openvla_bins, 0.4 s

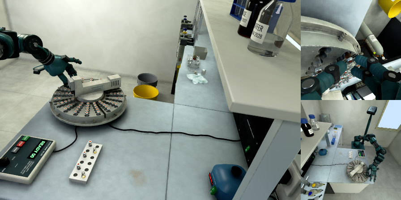R -357 -101 1048, 39 44 81, -14 -84 53, 9, tips 0 -16 143, 35 83 143, 12 14 146, -12 8 145, -35 83 143. Camera 1525, 11 -83 -55

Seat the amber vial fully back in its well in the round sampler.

126 117 118 128 128 128 53 128 122 129 128 140 120 128 134 129 128 138 129 128 139 121
